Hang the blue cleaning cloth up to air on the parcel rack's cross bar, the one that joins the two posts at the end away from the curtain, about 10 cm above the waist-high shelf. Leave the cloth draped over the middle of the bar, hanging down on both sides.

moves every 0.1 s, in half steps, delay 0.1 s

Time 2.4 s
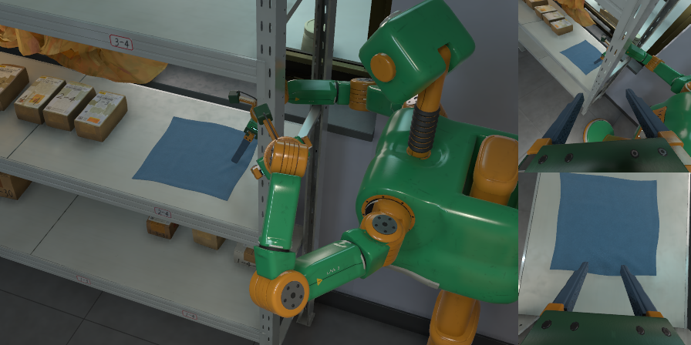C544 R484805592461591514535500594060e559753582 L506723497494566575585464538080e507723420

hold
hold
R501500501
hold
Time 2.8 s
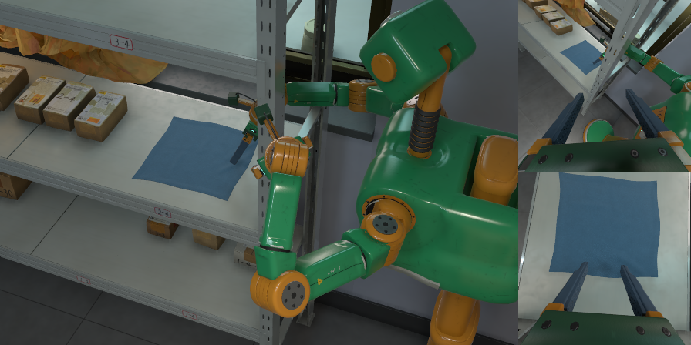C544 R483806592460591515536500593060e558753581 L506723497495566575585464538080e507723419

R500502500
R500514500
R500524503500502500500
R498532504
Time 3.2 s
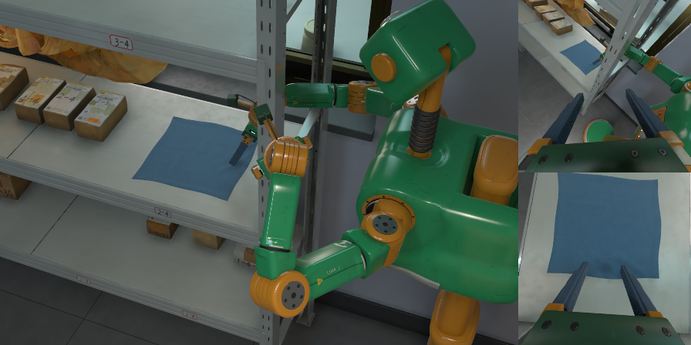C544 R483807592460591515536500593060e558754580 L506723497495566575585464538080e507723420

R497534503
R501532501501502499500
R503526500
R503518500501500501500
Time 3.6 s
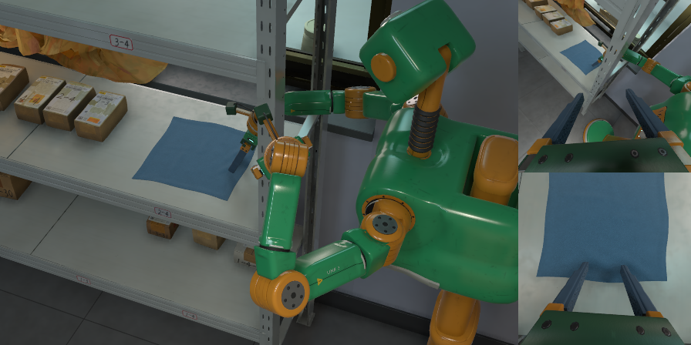C544 R482815593462591516537500593060e556756578 L506723497495566575585464538080e507723420

R501510499
hold
hold
R501510501500500497490
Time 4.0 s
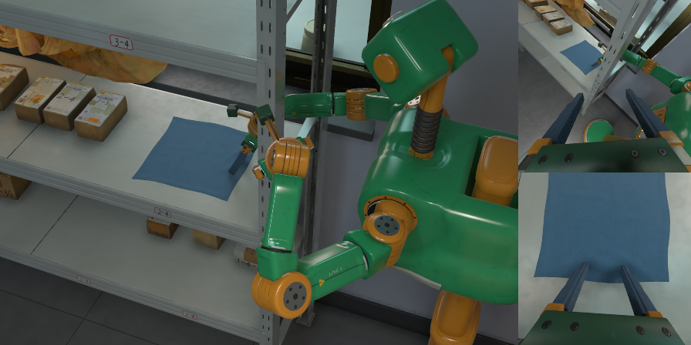C544 R482816593460590516537500593060e556757578 L506723497494566575585464538080e507723420

hold
R501510501500500497490
R503510503501500499490
R503510503501500499490
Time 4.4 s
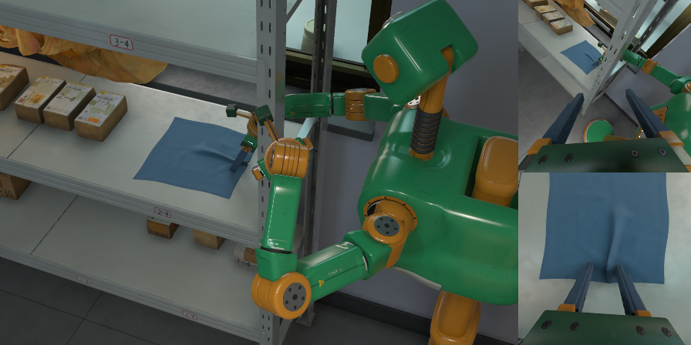C544 R482816593460591516537500593041e556757577 L506723497495566575585464538080e507723420

R504512504499500499490
R504512504499502499490
R504512504501502499490
R504512502500500497490
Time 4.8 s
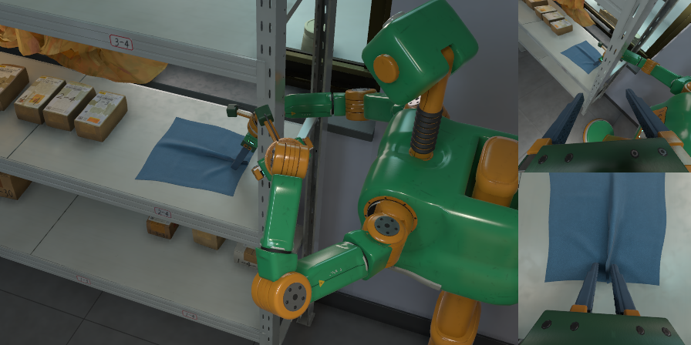C544 R482816593460590516537500593023e556757578 L506723497495566575585464538080e507723420

R504510502500500497490
R503508503499500499493
R503508503499500499494
hold
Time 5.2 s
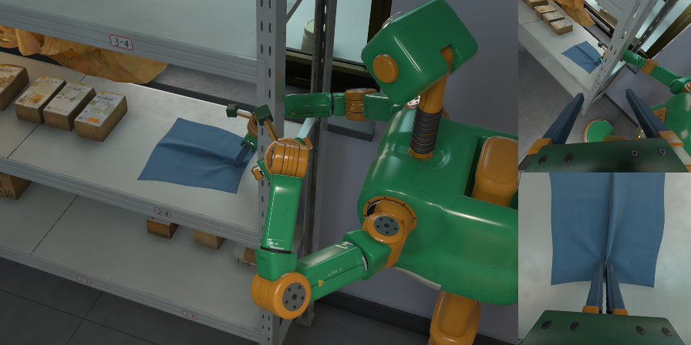C544 R482816593460590516537500593004e556757578 L506723497495566575585464538080e506723420

R503506503
R504502502
R504492502
R506476500
R511450498500500500495
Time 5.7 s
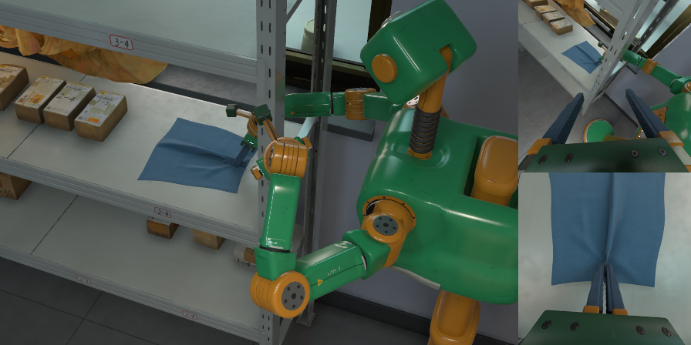C544 R482816593461591516537500593003e556756578 L506723497495566575585464538080e507723420

R519432493
R529426490
R537424487
R540432490
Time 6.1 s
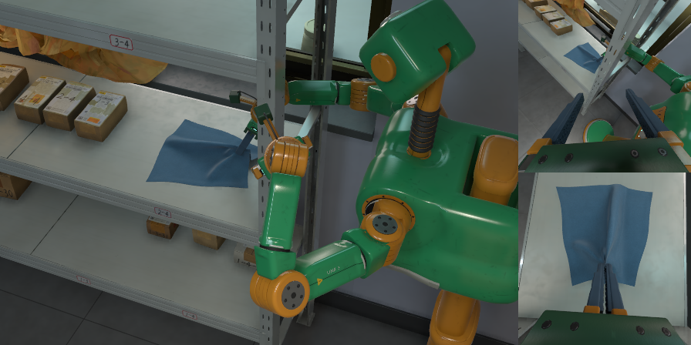C544 R485803592460590516537500593002e560753582 L506723497495566575585464538080e507723419

R536446491497500497500
R521470494
hold
hold
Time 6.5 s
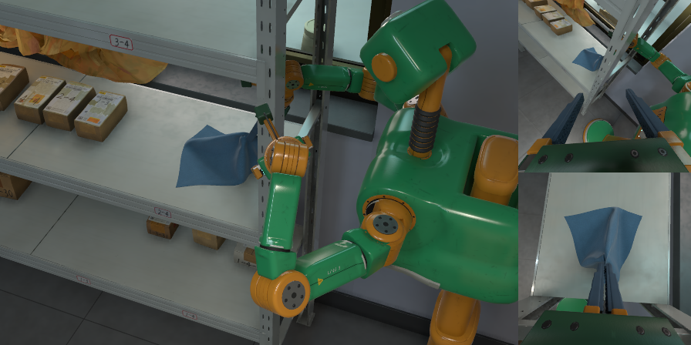C544 R491792591461591516537500593002e565748586 L506723497495566575585464538080e507723420

hold
hold
hold
R504498499
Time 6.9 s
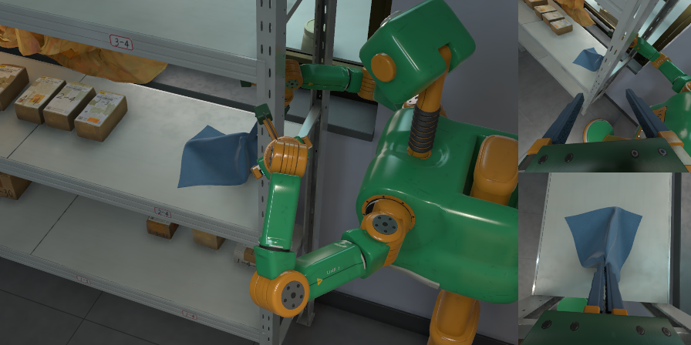C544 R492792590461591515537500593002e565748586 L506723497495566575585464538080e507723420

R506498497
hold
hold
hold
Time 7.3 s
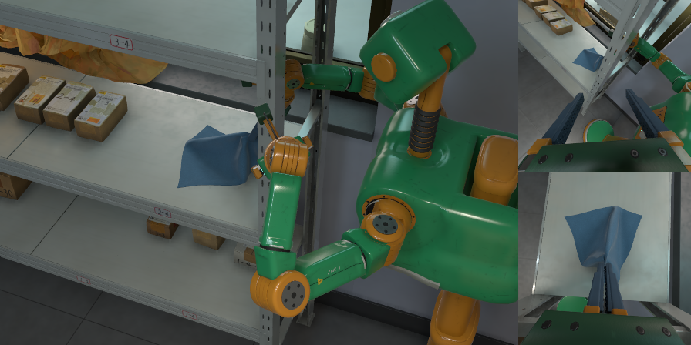C544 R492791590461591515537500593002e565748586 L506723497495566575585464538080e507723420

R517486495
R534472490
R551462485499502499500
R563456479
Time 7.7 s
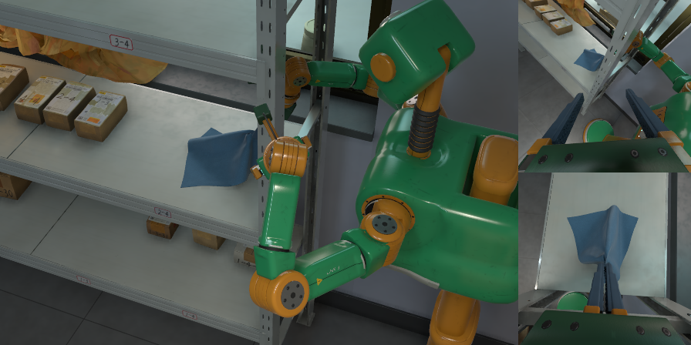C544 R495789589461591516537500593002e568747587 L506723497495566575585464538080e507723420

R570458478497500497500
R574468477496500496500
R577484474495500494500
R579500473496500493500
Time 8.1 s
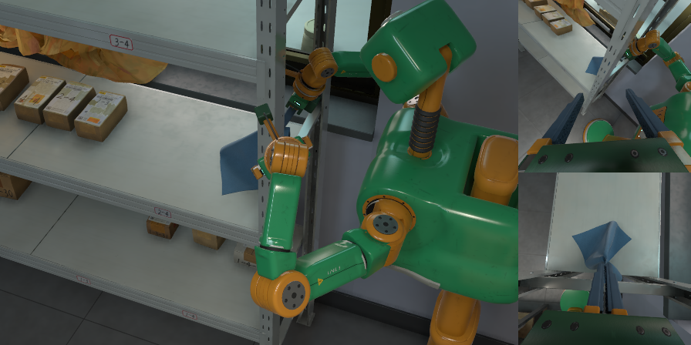C544 R511780584461591515538501592002e578742591 L506723497495566575585464538080e507723420

R579516473495500491500
R576530472493500490500
R566548476492500488500
R553562480492500488500
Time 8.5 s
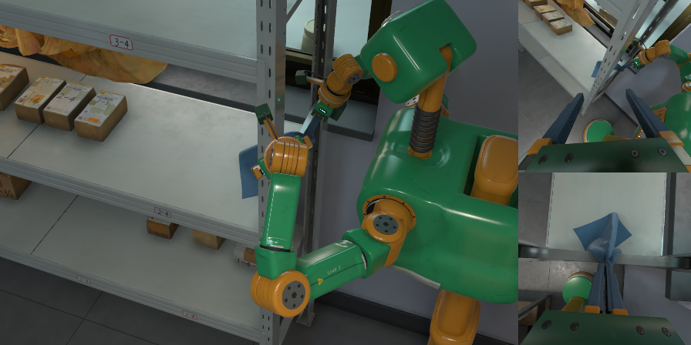C544 R524783579465593513538501592002e592735591 L506723497495566575585464538080e507723420

R536572485493500493500
R523576492496500496500
R510572496496500496500
R503560497497500497500
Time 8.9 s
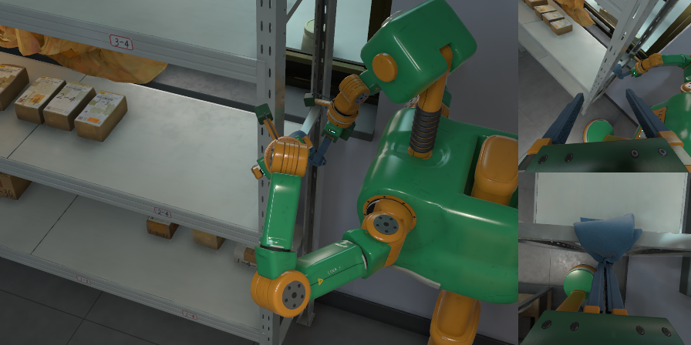C544 R532800577470595509538503592002e597733590 L506723497495566575585464538080e507723420

R501544499499500499500
R500530500499500499500
R500516500
hold
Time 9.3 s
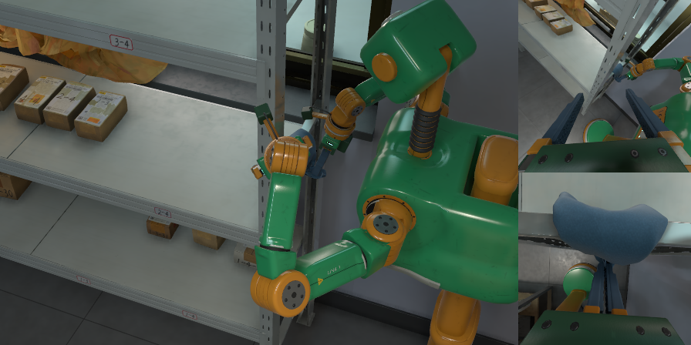C544 R532809577472596507538505592002e595738590 L506723497495566575585464538080e507723420

hold
hold
hold
hold
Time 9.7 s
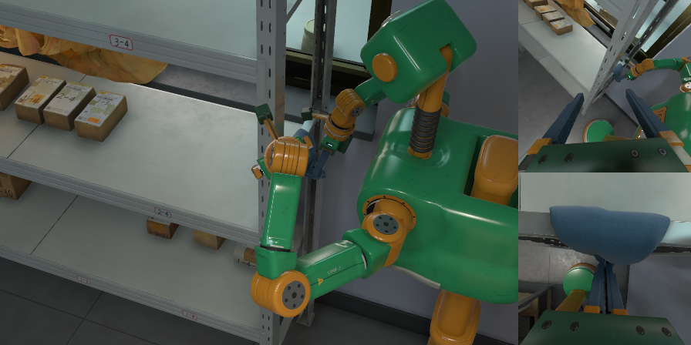C544 R532809577472596507538504592002e595739590 L506723497495566575585464538080e507723420

hold
hold
hold
hold
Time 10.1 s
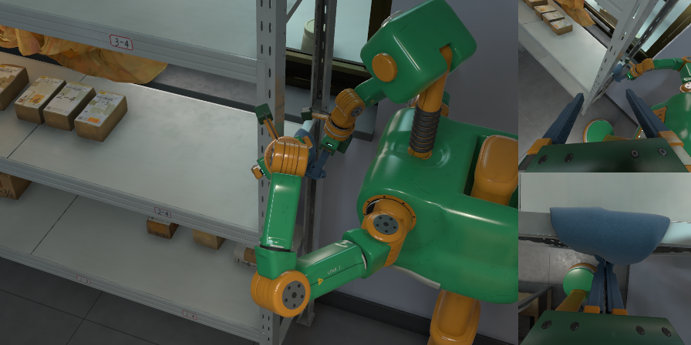C544 R532809577472596507538504592002e595739590 L506723497495566575585464538080e507723420

hold
hold
hold
hold
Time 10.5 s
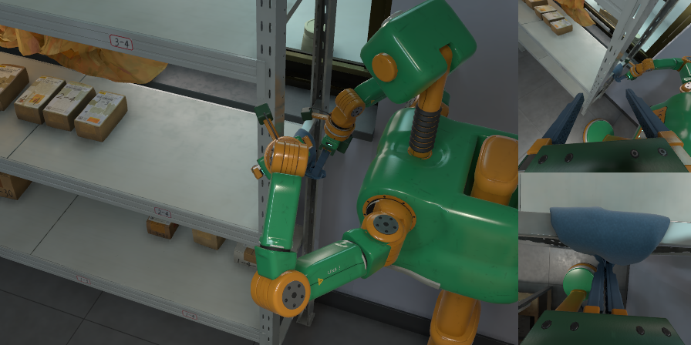C544 R532809577472596507538504592002e595739590 L506723497495566575585464538080e507723420

hold
hold
hold
hold
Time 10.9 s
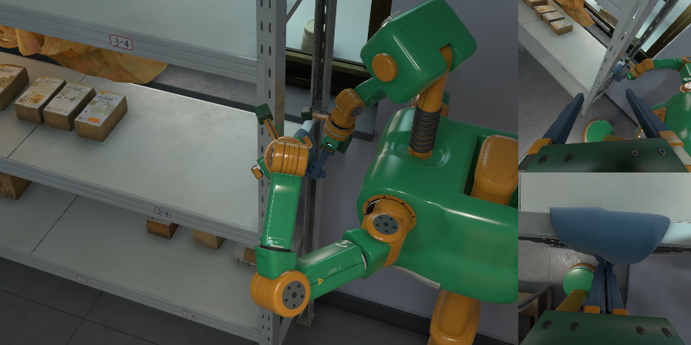C544 R532809577472596507538504592002e595739590 L506723497495566575585464538080e507723420

hold
hold
hold
hold
hold
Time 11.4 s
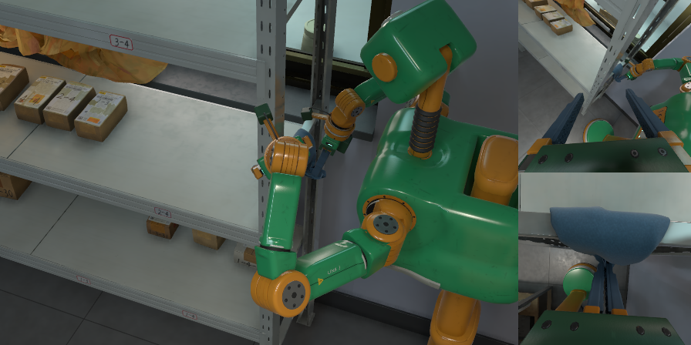C544 R532809577472596507538504592002e595739590 L506723497495566575585464538080e507723420

R504500499500500500533
R506500497500500500540
R506498497500500500540
R506498497500500500523
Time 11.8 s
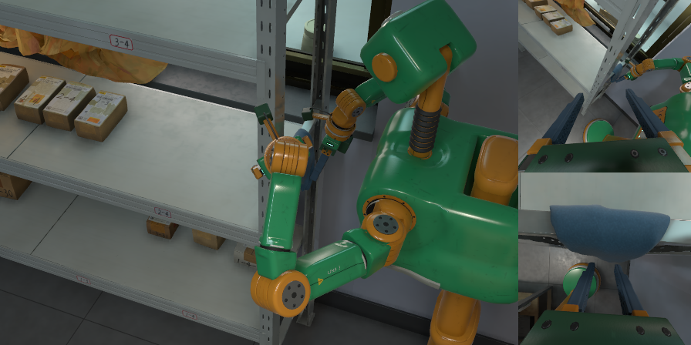C544 R532809577472596507538504592036e595738590 L506723497495566575585464538080e507723420

R511498495497498497500
R520496492495498494500
R533488488492500491500
R543482484489500488500
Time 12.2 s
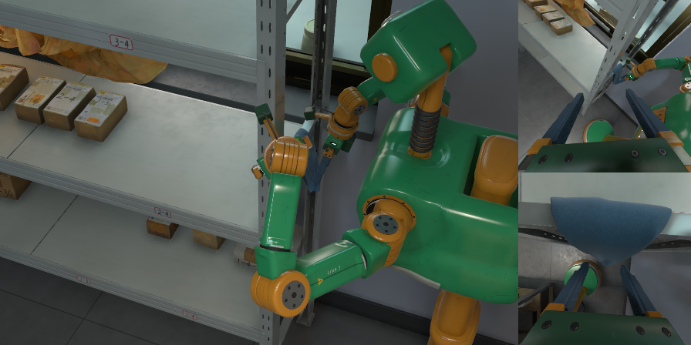C544 R535808576475597504538506592059e596737590 L506723497495566575585464538080e507723420

R547476483489498488500
R544470483489498488500
R534470487490498490500
R526474489493500493500
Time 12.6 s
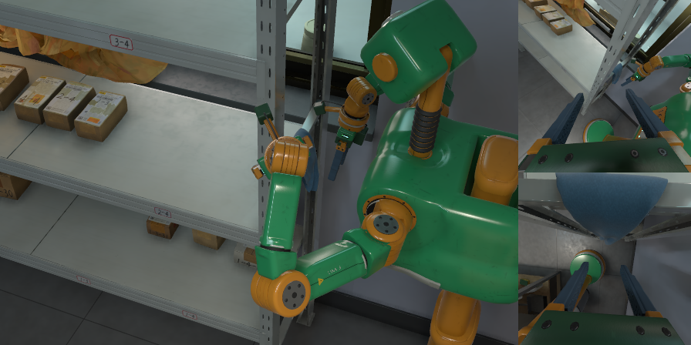C544 R544803572482598497537510592059e600728589 L506723497495566575585464538080e507723420

R516486493
hold
R501500499
hold
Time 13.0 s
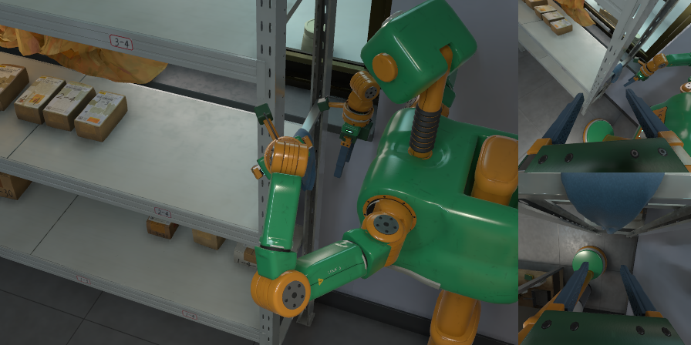C544 R547800571484599494538511592059e602724588 L506723497495566575585464538080e507723420

hold
hold
hold
hold
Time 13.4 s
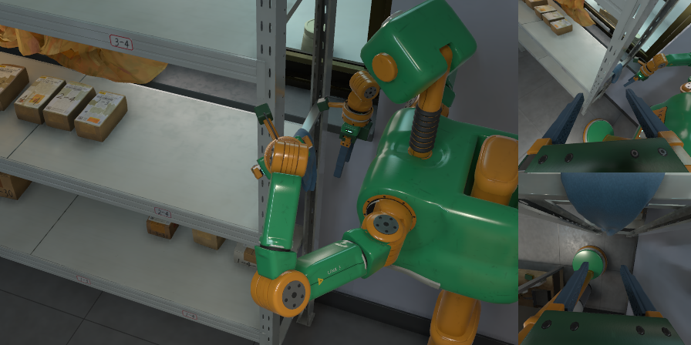C544 R546800571484599494538511592059e602725588 L506723497495566575585464538080e507723420

hold
hold
hold
hold
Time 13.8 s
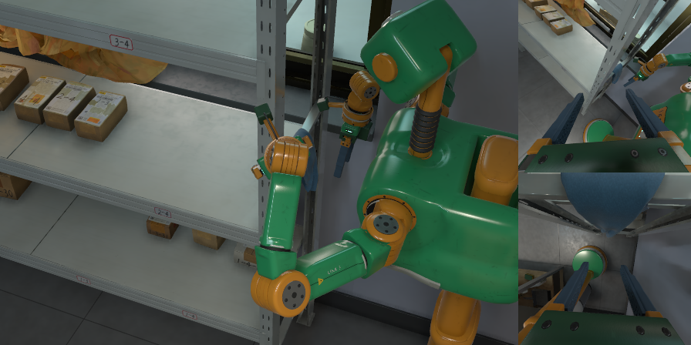C544 R546800571485599494538511592059e602725588 L506723497495566575585464538080e507723420

hold
hold
hold
hold
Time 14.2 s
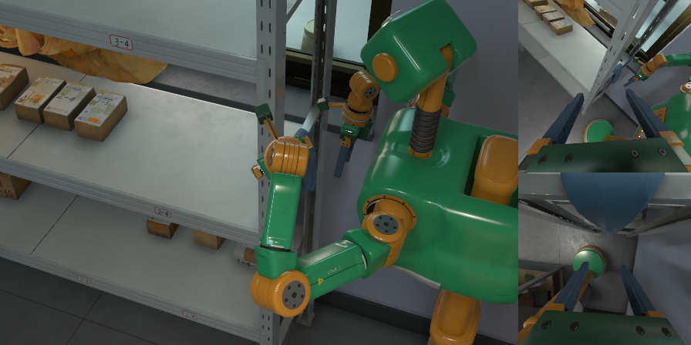C544 R546800571484599494538511592059e602725588 L506723497495566575585464538080e507723420

hold
hold
hold
hold
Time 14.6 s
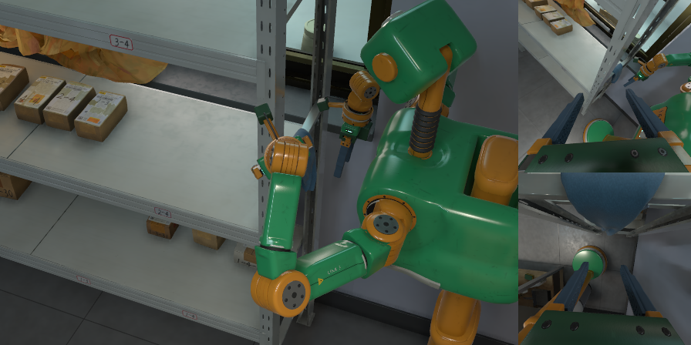C544 R546800571485599494538511592059e602725588 L506723497495566575585464538080e507723420

hold
hold
hold
hold
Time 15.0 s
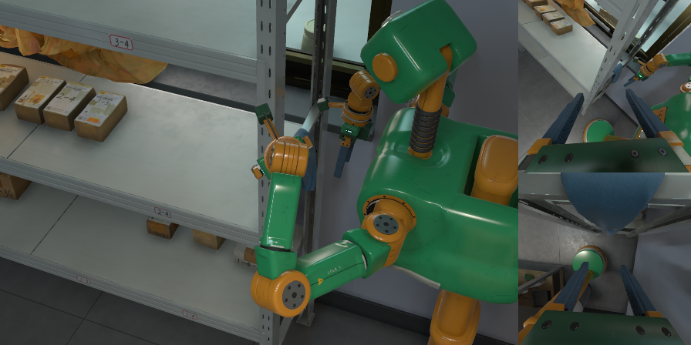C544 R546800571485599494538511592059e602725588 L506723497495566575585464538080e507723420

done
